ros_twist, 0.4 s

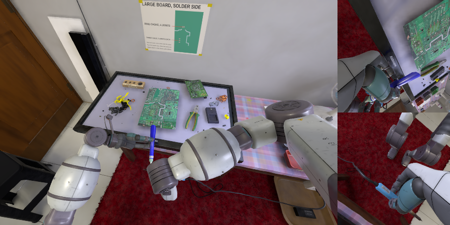R 388 -18 615, 64 -10 -76, -76 4 -64, 13, tips 20 42 153, 29 75 154, 5 75 155. L 542 93 686, -1 -100 -1, -18 -1 98, 23, tips 21 -36 153, 30 -82 155, 6 -78 154. Base. Head 0 52. Camera 231 0 1315, 62 0 -78, 0 -100 0

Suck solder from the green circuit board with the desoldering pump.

right_twist: {linear: {x: 0.061, y: -0.107, z: 0.174}, angular: {x: -0.14, y: 0.02, z: 0.09}}
right_gripper: {position: 0.000}
right_thumb: {thumb_x: 0.000, thumb_y: 0.000, thumb_z: 0.000}
right_index: {index_x: 0.000, index_y: 0.000, index_z: 0.000}
right_middle: {middle_x: 0.000, middle_y: 0.000, middle_z: 0.000}
left_twist: {linear: {x: 0.080, y: 0.043, z: 0.103}, angular: {x: 0.02, y: -0.71, z: 0.04}}
left_gripper: {position: 0.008}
left_thumb: {thumb_x: 0.000, thumb_y: 0.000, thumb_z: 0.000}
left_index: {index_x: 0.000, index_y: 0.000, index_z: 0.000}
left_middle: {middle_x: 0.000, middle_y: 0.000, middle_z: 0.000}
cmd_vel: {linear: {x: 0.000, y: 0.000}, angular: {z: 0.000}}
head: {pan: 0.00, tilt: 0.00}
